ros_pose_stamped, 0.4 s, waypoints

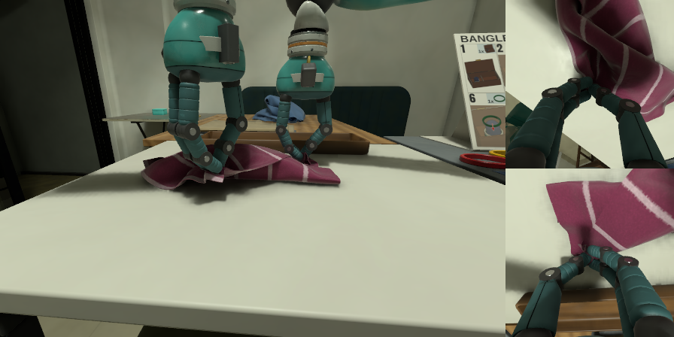R 553 -135 28, -1 0 -100, 22 98 0, 0, tips 0 -6 146, 12 5 147, -12 5 147. L 446 9 48, 0 1 -100, 63 -78 0, 0, tips 0 7 146, 12 -4 147, -12 -5 147. Base. Head -6 18. Camera 182 -10 119, 95 -10 -31, -11 -99 0
right_pose: {position: {x: 0.5530, y: -0.1350, z: 0.0276}, orientation: {x: -0.111, y: -0.994, z: 0.001, w: 0.005}}
right_gripper: {position: 0.0000}
right_thumb: {thumb_x: 0.0000, thumb_y: -0.0064, thumb_z: 0.1460}
right_index: {index_x: 0.0115, index_y: 0.0047, index_z: 0.1469}
right_middle: {middle_x: -0.0115, middle_y: 0.0046, middle_z: 0.1472}
left_pose: {position: {x: 0.4460, y: 0.0089, z: 0.0477}, orientation: {x: -0.943, y: -0.332, z: -0.003, w: 0.003}}
left_gripper: {position: 0.0000}
left_thumb: {thumb_x: 0.0000, thumb_y: 0.0070, thumb_z: 0.1461}
left_index: {index_x: 0.0115, index_y: -0.0040, index_z: 0.1472}
left_middle: {middle_x: -0.0115, middle_y: -0.0048, middle_z: 0.1465}
base: {forward: 0.0000, left: 0.0000, turn_left: 0.000}
head: {pan: -0.109, tilt: 0.313}

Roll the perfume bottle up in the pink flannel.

right_pose: {position: {x: 0.5532, y: -0.1351, z: 0.0274}, orientation: {x: -0.112, y: -0.994, z: 0.004, w: 0.002}}
right_gripper: {position: 0.0003}
right_thumb: {thumb_x: 0.0000, thumb_y: 0.0183, thumb_z: 0.1314}
right_index: {index_x: 0.0115, index_y: -0.0145, index_z: 0.1374}
right_middle: {middle_x: -0.0115, middle_y: -0.0157, middle_z: 0.1366}
left_pose: {position: {x: 0.4859, y: 0.0335, z: 0.1086}, orientation: {x: -0.979, y: -0.202, z: 0.001, w: 0.003}}
left_gripper: {position: 0.0007}
left_thumb: {thumb_x: 0.0000, thumb_y: -0.0175, thumb_z: 0.1314}
left_index: {index_x: 0.0115, index_y: 0.0161, index_z: 0.1367}
left_middle: {middle_x: -0.0115, middle_y: 0.0137, middle_z: 0.1371}
base: {forward: -0.0003, left: 0.0000, turn_left: 0.000}
